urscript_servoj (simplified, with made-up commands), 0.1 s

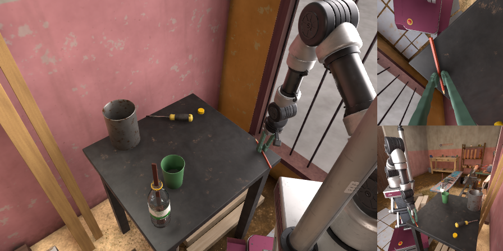R joints -27 50 -2 125 -8 -6 13, 441 188 18, 16 7 -98, -36 93 0, 6. Torso joints 242. Camera -353 386 881, 71 11 -70, 16 -99 1
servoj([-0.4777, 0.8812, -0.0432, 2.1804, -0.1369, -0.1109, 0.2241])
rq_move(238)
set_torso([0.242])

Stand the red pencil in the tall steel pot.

servoj([-0.4381, 0.8828, -0.0250, 2.1988, -0.2144, -0.1323, 0.1505])
rq_move(241)
